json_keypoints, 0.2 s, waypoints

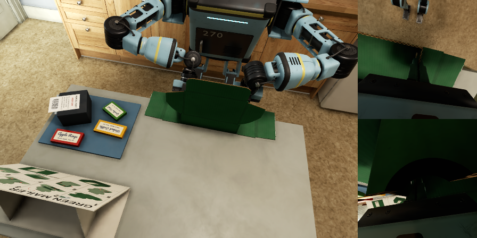R 505 -115 930, 68 -1 -74, 1 100 0, 2. L 431 116 944, -17 0 -98, 0 100 0, 2. Base. Camera 1117 -37 1714, -58 -9 -81, -20 98 3
{"right": {"points": [423.9, -113.3, 1018.6, 504.8, -125.7, 930.2, 505.2, -103.6, 930.2]}, "left": {"points": [451.8, 116.8, 1062.2, 431.0, 127.4, 943.9, 431.0, 105.3, 944.0]}, "base": [0.0, 0.0, 0.000]}

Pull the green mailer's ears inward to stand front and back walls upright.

{"right": {"points": [415.6, -112.2, 1004.4, 503.1, -125.2, 922.7, 503.4, -105.2, 922.3]}, "left": {"points": [450.6, 117.9, 1058.9, 429.6, 127.6, 940.7, 429.4, 107.5, 940.8]}}
